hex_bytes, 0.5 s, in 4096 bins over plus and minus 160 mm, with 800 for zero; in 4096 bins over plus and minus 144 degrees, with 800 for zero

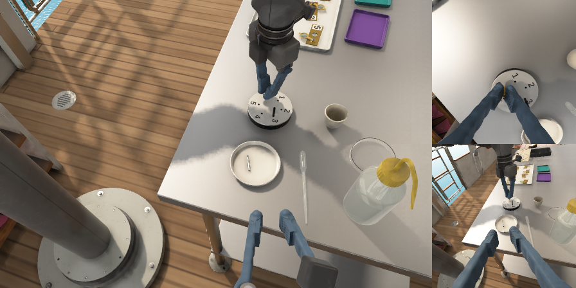R 47 447 138, -1 50 87, 100 0 1, 22. L 78 592 487, -1 100 0, 54 0 -84, 3. Camera 640, -5 86 51, 100 6 0

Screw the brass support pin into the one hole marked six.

800800801800800800D288007FE8047FF800B8BFFF
